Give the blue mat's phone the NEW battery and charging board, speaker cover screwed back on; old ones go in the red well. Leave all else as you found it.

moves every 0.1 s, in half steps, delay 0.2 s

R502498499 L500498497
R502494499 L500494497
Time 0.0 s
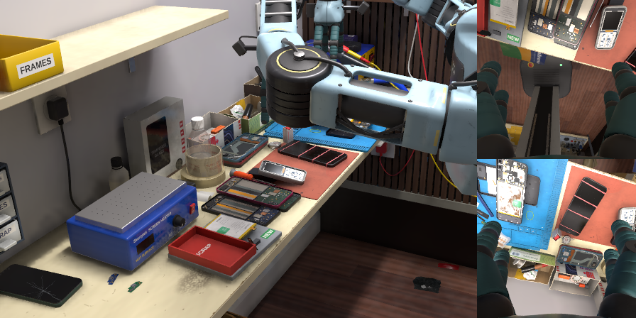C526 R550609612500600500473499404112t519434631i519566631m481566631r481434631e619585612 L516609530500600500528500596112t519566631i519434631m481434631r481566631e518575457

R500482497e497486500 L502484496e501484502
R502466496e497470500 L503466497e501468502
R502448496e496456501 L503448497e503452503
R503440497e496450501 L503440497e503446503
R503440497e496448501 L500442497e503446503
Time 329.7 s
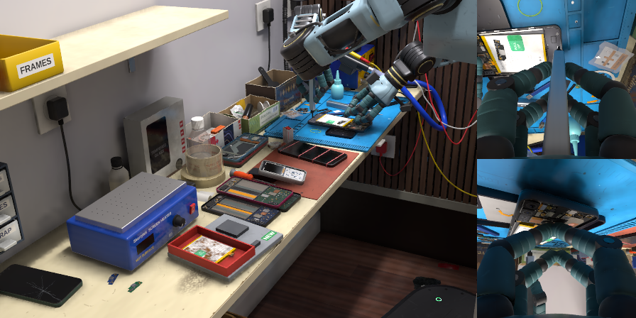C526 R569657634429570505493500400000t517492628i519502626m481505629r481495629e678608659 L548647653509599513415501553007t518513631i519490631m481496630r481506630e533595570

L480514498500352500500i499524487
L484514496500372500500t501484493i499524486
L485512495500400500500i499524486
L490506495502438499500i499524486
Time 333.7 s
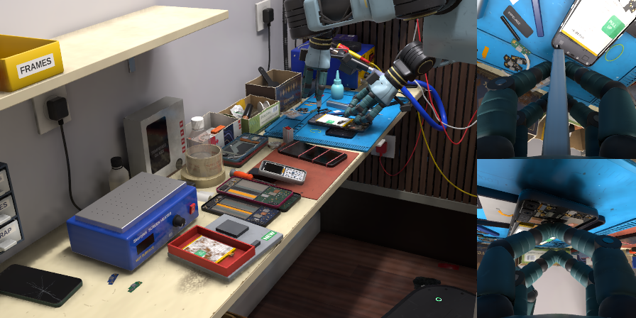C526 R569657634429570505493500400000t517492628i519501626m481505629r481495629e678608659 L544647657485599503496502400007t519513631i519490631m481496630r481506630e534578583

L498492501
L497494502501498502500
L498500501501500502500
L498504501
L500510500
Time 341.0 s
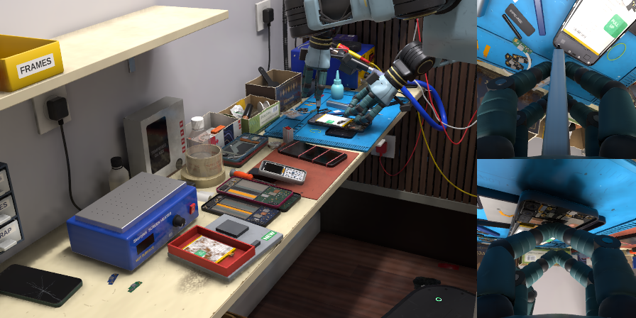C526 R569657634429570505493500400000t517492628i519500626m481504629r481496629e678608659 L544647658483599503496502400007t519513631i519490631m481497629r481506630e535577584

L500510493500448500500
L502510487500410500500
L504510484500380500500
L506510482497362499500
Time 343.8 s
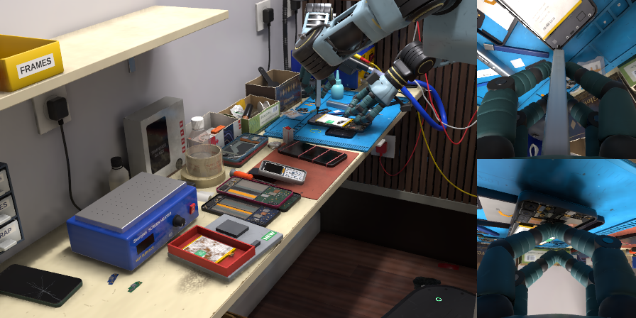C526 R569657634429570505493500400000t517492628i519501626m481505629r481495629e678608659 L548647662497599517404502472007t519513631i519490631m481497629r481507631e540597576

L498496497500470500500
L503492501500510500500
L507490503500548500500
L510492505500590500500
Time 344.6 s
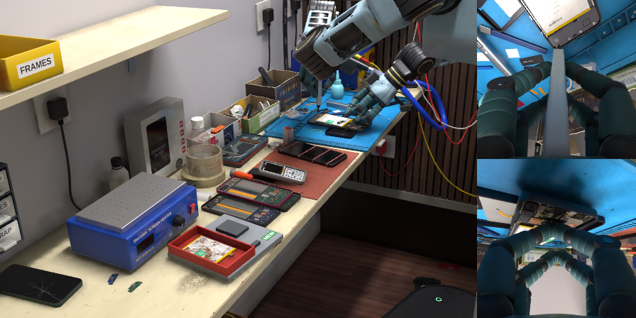C526 R569657634429570505493500400000t517492628i519501626m481505630r481495629e678608659 L549645662496599517405502469007t519513631i519490631m481497629r481507631e540596576

L516500488502652499500
L514500484502652499500e499480514
L510500482500654500500
L507502481500654500500
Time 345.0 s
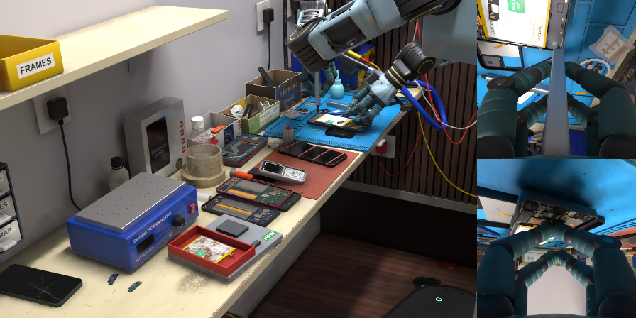C526 R569657634429570505493500400000t517492628i519501626m481505630r481495629e678608659 L552645660511599513415502552007t519513631i519490631m481497629r481507631e537592577

L502500480500654500500
L499500479500654500500
L494500478500654500500
L489500481500652500500
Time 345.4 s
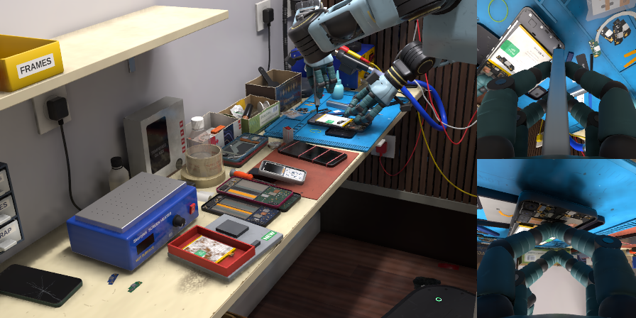C526 R569657634429570505493500400000t517492628i519501626m481505630r481495629e678608659 L554646657517599500486502599007t519513631i519490631m481497629r481507631e538588581

L485500483500652500500
L483500487500652500500
L480498491500654500500
L478500495500654500500e501488506
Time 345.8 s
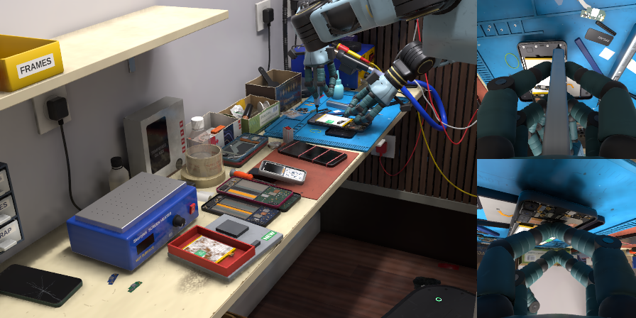C526 R569657634429570505493500400000t517492628i519501626m481505630r481495629e678608659 L552646653511599487567502574007t519513631i519490631m481497629r481507631e540583585

L478500499500654500500e497490502
L479500504500654500500e491492501
L479500508500652500500
L481500511500652500500
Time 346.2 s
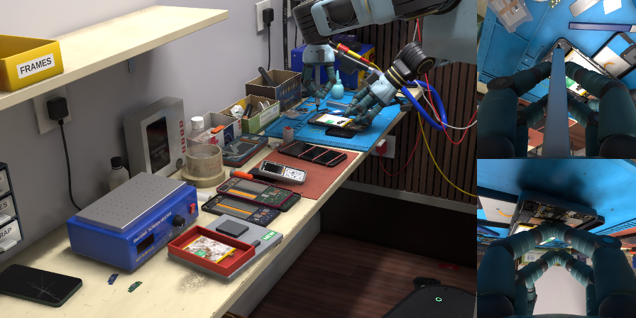C526 R569657634429570505493500400000t517492628i519501626m481505630r481495629e678608659 L548646652497599484600502496007t519513631i519490631m481497629r481507631e540581587

L486500516498652501500
L490500518500654500500
L495500519500646500500
L497504514500604500500
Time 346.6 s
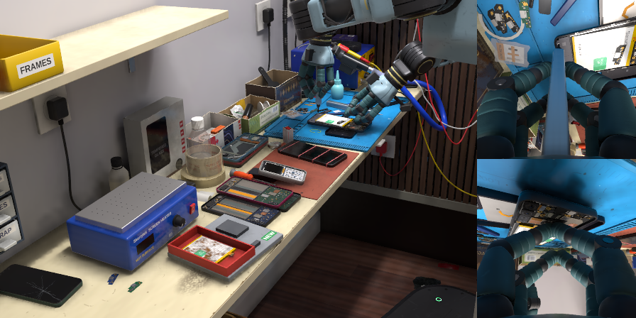C526 R569657634429570505493500400000t517492628i519501626m481505630r481495629e678608659 L545645655485599492560502420007t519513631i519490631m481497629r481507631e537578586

L497508507500556500500
L499514503
L498516501
L500512500
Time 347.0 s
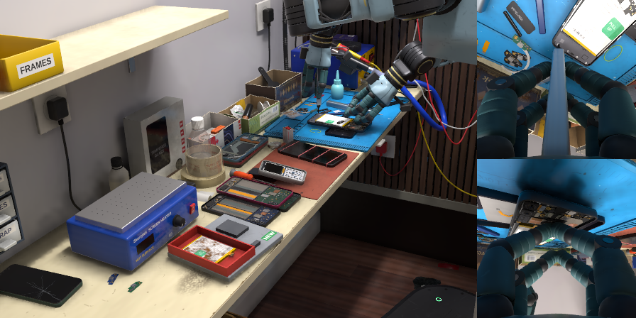C526 R569657634429570505493500400000t517492628i519501626m481505630r481495629e678608659 L544646658483599503499502400007t519513631i519490631m481497629r481507631e534576584

hold
hold
hold
L497502499
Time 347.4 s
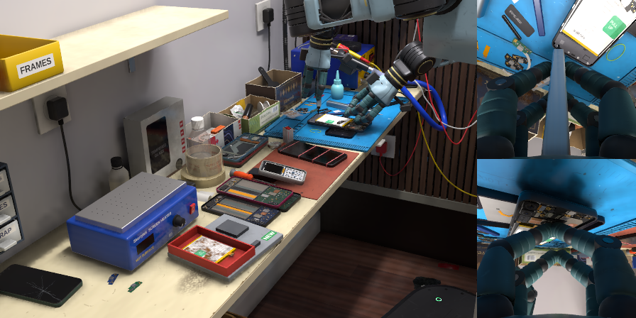C526 R569657634429570505493500400000t517492628i519501626m481505630r481495629e678608659 L544647658483599503496503400007t519513631i519490631m481497629r481507631e534577584

L497494499
L497492499
hold
L497500499500500500500
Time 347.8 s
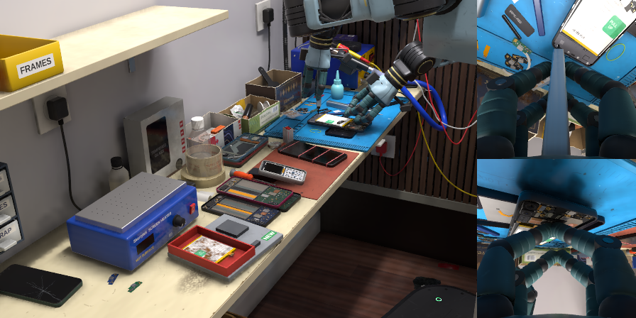C526 R569657634429570505493500400000t517492628i519501626m481505630r481495629e678608659 L544647658484599503496503400007t519513631i519490631m481497629r481507631e534577584

L496506500
L497512499
L498514501
L500512500
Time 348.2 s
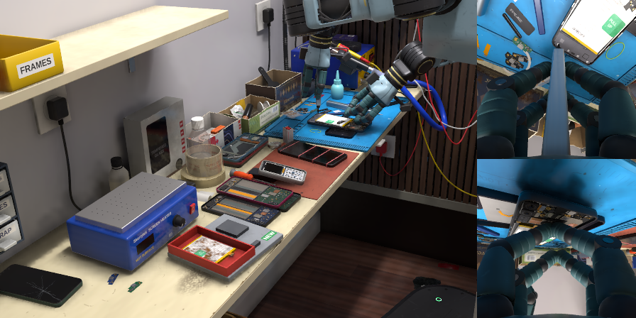C526 R569657634429570505493500400000t517492628i519501626m481505630r481495629e678608659 L544646658483599503496503400007t519513631i519490631m481497629r481507631e534577583

hold
hold
L499510498498478501500
L499510494498450501500
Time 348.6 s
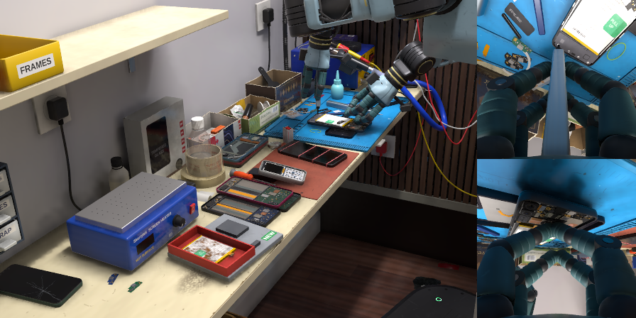C526 R569657634429570505493501400000t517492628i519501626m481505630r481495629e678608659 L544647658484599503497503400007t519513631i519490631m481497629r481507631e534577584

L502510487500410500500
L504510484500382500500
L505510481500362500500e525524510
L510510482498354501500e528522511
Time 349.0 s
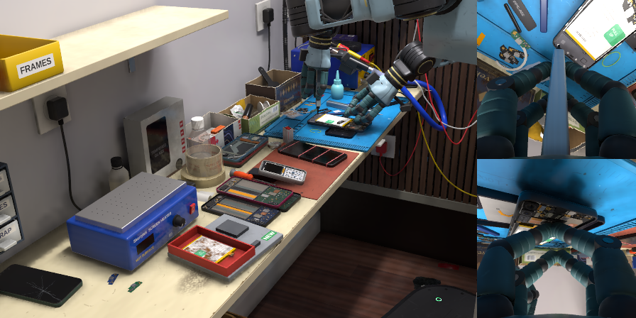C526 R569657634429570505493501400000t517492628i519501626m481505630r481495629e678608659 L544647657484599499519502402007t519513631i519490631m481497629r481507631e536577585

L514510484498352501500
L517510490498352501500
L517510494498350501500
L518510499498350501500
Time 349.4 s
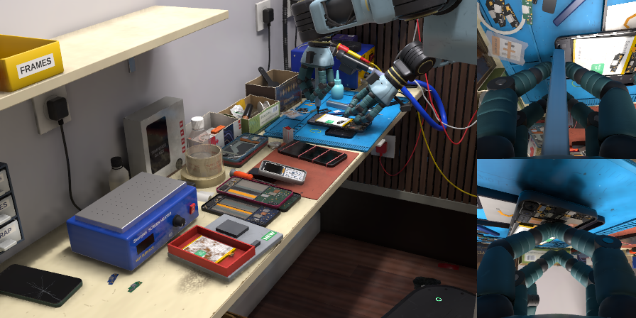C526 R569657634429570505493501400000t517492628i519501626m481505630r481495629e678608659 L546647653490599488584502445007t519513631i519490631m481497629r481507631e539580586

L518510503498350501500
L518510506498352501500
L516510511498352501500
L513512513500350500500e494530483
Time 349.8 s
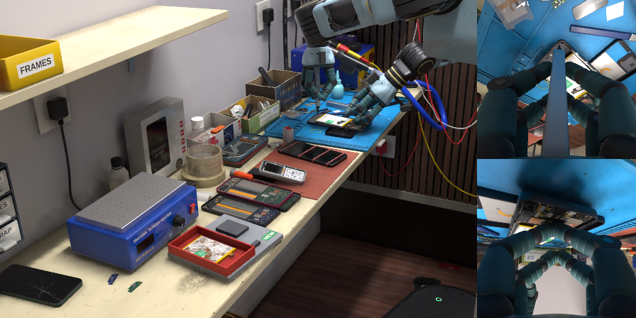C526 R569657634429570505493501400000t517492628i519501626m481505630r481495629e678608659 L549647652503599484596502526007t518513631i519490631m481497629r481507631e541582587

L509512515499350498500
L506512517499350498500
L503510520499350498500
L498510520499350498500
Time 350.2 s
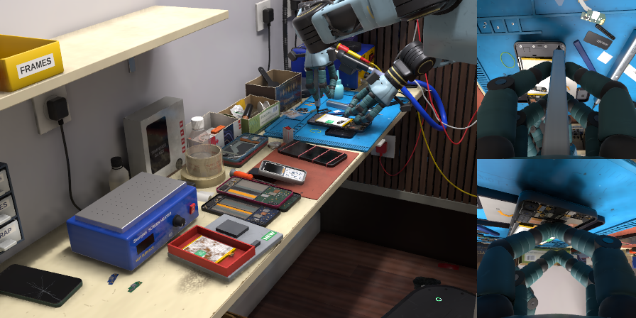C526 R569657634429570505493501400000t517492628i519501626m481505630r481495629e678608659 L553647654514599492544502590007t518513631i519490631m481497629r481507631e540585584

L492510521499350498500
L488510519499352498500
L484510517499352498500e503532477
L479510512501352497500
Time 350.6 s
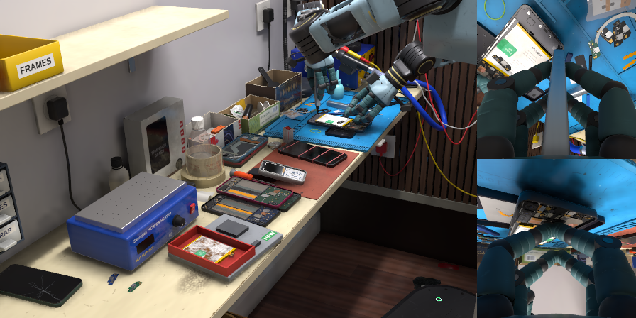C526 R569657634429570505493500400000t517492628i519501626m481505630r481495629e678608659 L554647658515599505462501593007t518513631i519490631m481497629r481507631e538589580

L476510507501350497500
L476510503502350499500
L477512500500350500500
L477512497500354500500
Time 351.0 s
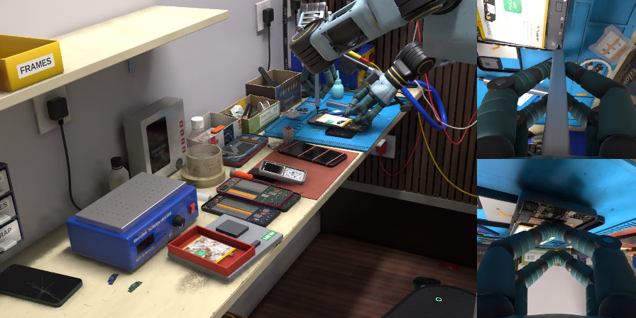C526 R569657634429570505493500400000t517492628i519501626m481505630r481495629e678608659 L551647661507599515406502534007t518513631i519490631m481497629r481507631e538594577

L481510495500374500500
L484510493500402500500
L490504495500438500500
L493496497500472500500
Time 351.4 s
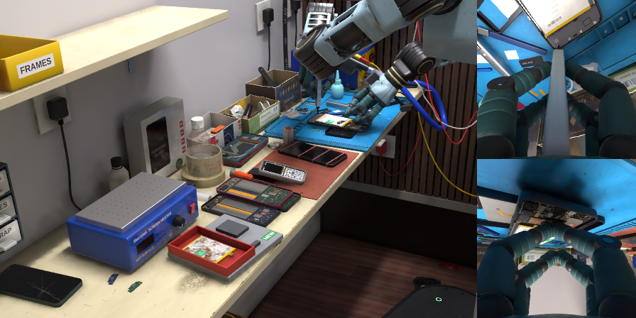C526 R569657634429570505493500400000t517492628i519501626m481505630r481495629e678608659 L547647662494599516411502454007t519513631i519490631m481497629r481507631e541597577

L498494501500512500500
L502490503500548500500
L510492505500590500500
L515494505500622500500i501525486
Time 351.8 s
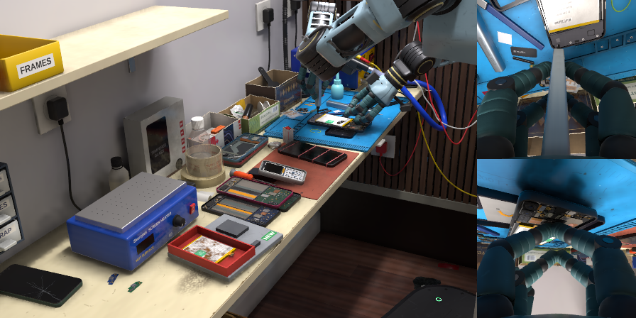C526 R569657634429570505493500400000t517492628i519501626m481505630r481495629e678608659 L546646661491599514424502435007t519513631i519490631m481497629r481507631e542597577

L520498502500642500500
L520498497500650500500e485482502
L519500493502652499500e490482506
L519498489502654499500e496480512
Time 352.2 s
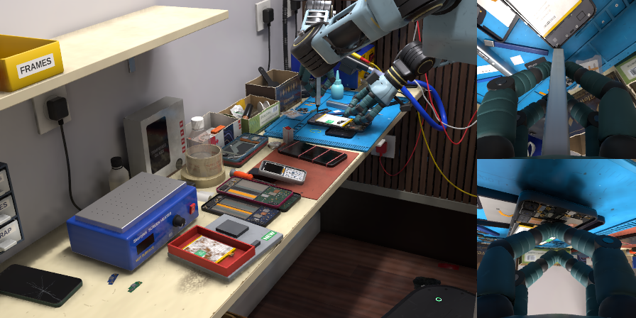C526 R569657634429570505493500400000t517492628i519501626m481505630r481495629e678608659 L549645662500599516401502489007t519513631i519490631m481497629r481507631e538594577

L515500486502654499500e499476517
L514500484500654500500e505474523
L510502482500652500500
L505500481500652500500
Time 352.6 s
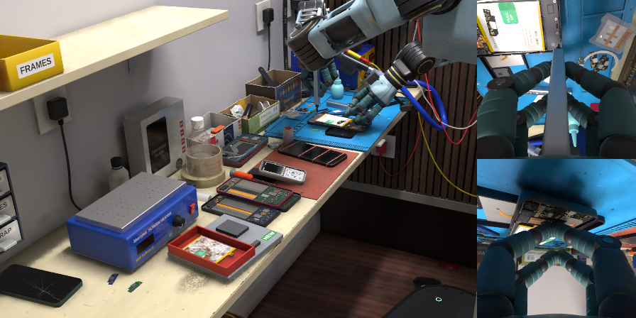C526 R569657634429570505493500400000t517492628i519501626m481505630r481495629e678608659 L552645660513599511428502570007t519513631i519490631m481497629r481507631e537591578

L499498479500654500500
L494498478500654500500
L490498480500654500500
L485498483500652500500
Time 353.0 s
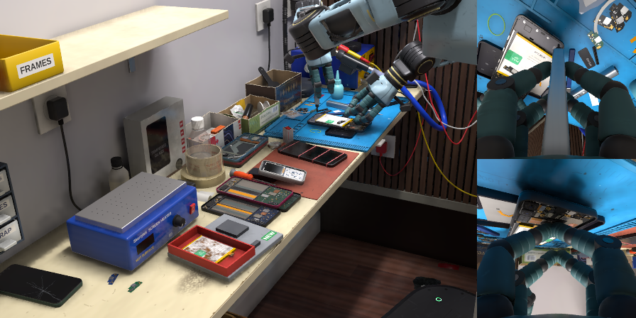C526 R569657634429570505493500400000t517492628i519501626m481505630r481495629e678608659 L553645656516599497507502600007t519513631i519490631m481497629r481507631e539587583

L482500485500654500500
L478500490500654500500
L475500494500654500500
L477500500498652501500
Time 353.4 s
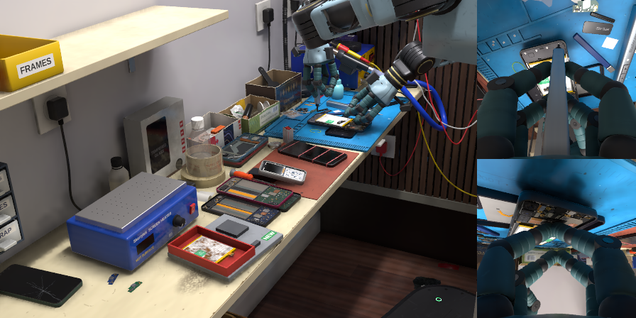C526 R569657634429570505493500400000t517492628i519501626m481505630r481495629e678608659 L551645653508599486582502558007t519513631i519490631m481497629r481507631e540582586

L477500505500652500500e492490498
L479500508500652500500e487492494
L481500511500652500500e480494486
L485500514500652500500
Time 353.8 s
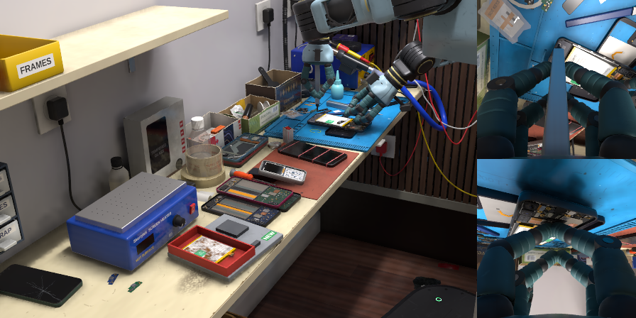C526 R569657634429570505493500400000t517492628i519501626m481505630r481495629e678608659 L547645653494599485597502474007t519513631i519490631m481497629r481507631e540579587

L488502519500654500500
L493502519500646500500
L497504514500604500500
L498508508500556500500
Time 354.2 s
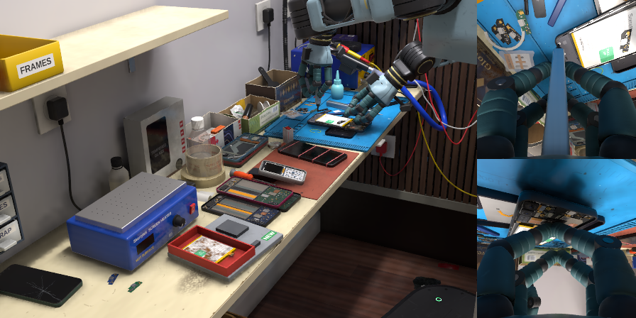C526 R569657634429570505493500400000t517492628i519501626m481505630r481495629e678608659 L544645656484599495542502409007t519513631i519490631m481497629r481507631e536578585

L501514502
L502518499
Lt499485494i501525486
Li501525486
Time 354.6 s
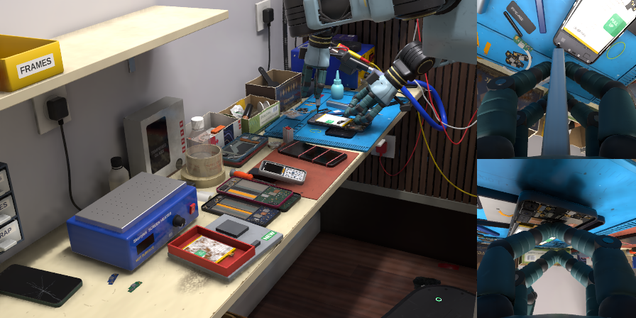C526 R569657634429570505493500400000t517492628i519501626m481505630r481495629e678608659 L544646658483599503497502400007t519513631i519490631m481497629r481507631e534577584

Lt500485494i501525486
Li501525486
hold
hold
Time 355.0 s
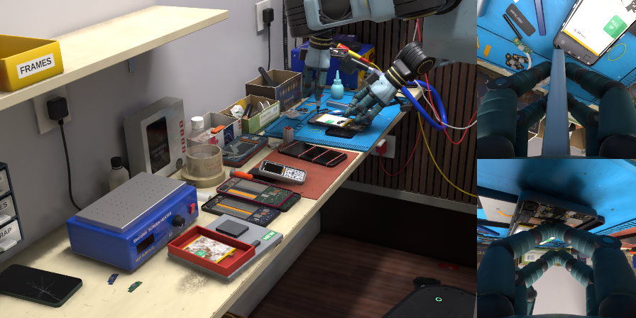C526 R569657634429570505493500400000t517492628i519501626m481505630r481495629e678608659 L544647658484599503497503400007t518513631i519490631m481497629r481507631e534577584

L498510497498476501500
L498510492498450501500
L499510487498410501500
L501510483500382500500
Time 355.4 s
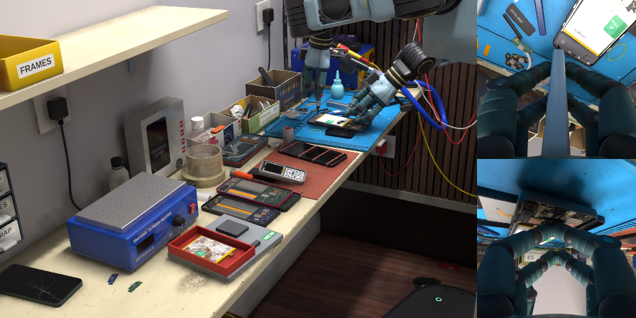C526 R569657634429570505493501400000t517492628i519501626m481505630r481495629e678608659 L544647658484599503499503400007t518513631i519490631m481497629r481507631e535577584

L505510481500362500500
L510510482498354501500
L514510484498350501500
L516510488498350501500
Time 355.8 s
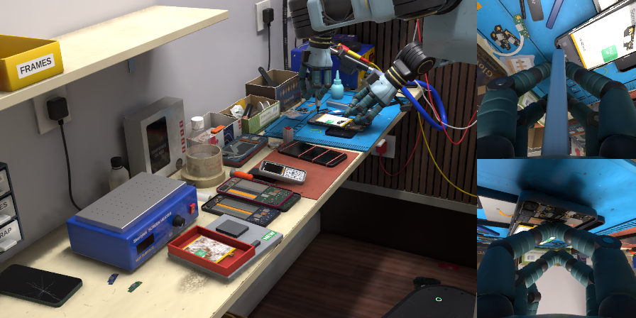C526 R569657634429570505493501400000t517492628i519501626m481505630r481495629e678608659 L544647655486599494554502416007t518513631i519490631m481497629r481507631e537578586

L519510493498350501500e520520506
L520510497497350499500e516522500
L518510503497350499500
L516510507497350499500
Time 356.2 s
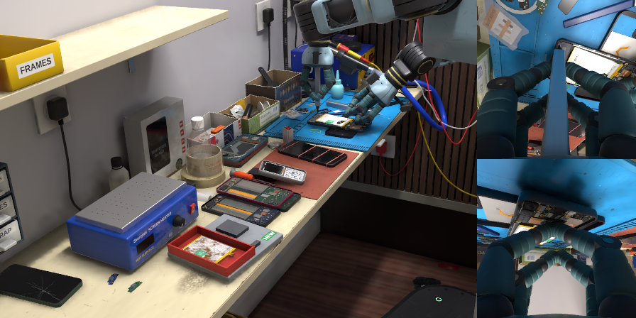C526 R569657634429570505493501400000t517492628i519501626m481505630r481495629e678608659 L547647653496599485599502484007t518513631i519490631m481497629r481507631e541580587

L515510510498350501500
L512510512500350500500
L508510516499350498500
L504510518499350498500
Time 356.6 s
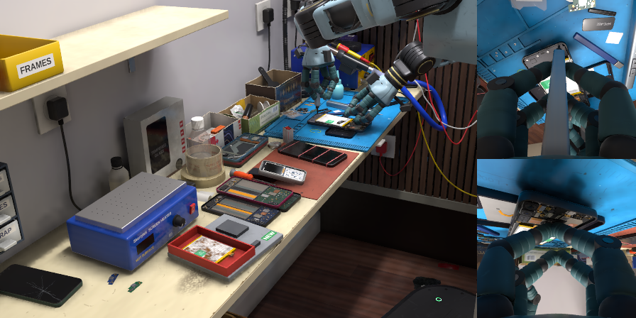C526 R569657634429570505493501400000t517492628i519501626m481505630r481495629e678608659 L551647653509599486577502563007t518513631i519490631m481497629r481507631e541583586

L501510521499350498500e492532475
L496510521499350498500
L493510519499350498500
L489510516501350497500
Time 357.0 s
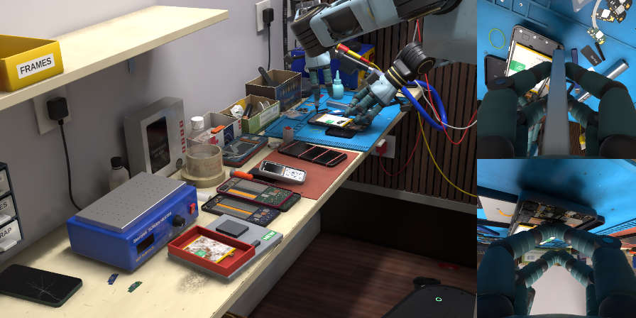C526 R569657634429570505493501400000t517492628i519501626m481505630r481495629e678608659 L553647656516599498504502600007t518513631i519490631m481497629r481507631e539587583

L483510515501350497500
L481510514501350497500
L478510511499350498500e510530485
L478510506500350500500
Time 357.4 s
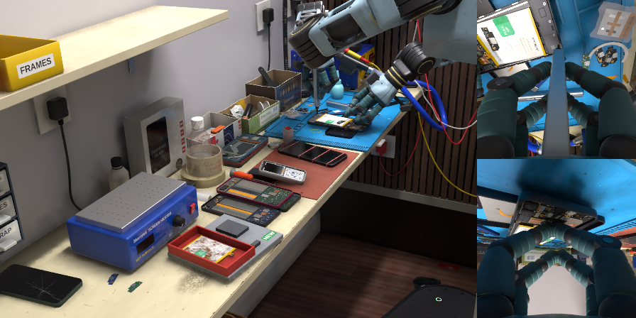C526 R569657634429570505493501400000t517492628i519501626m481505630r481495629e678608659 L552647660513599511428502569007t518513631i519490631m481497629r481507631e537591578

L478512502500350500500
L477512497500354500500
L478512495502374499500
L484510493501400502500
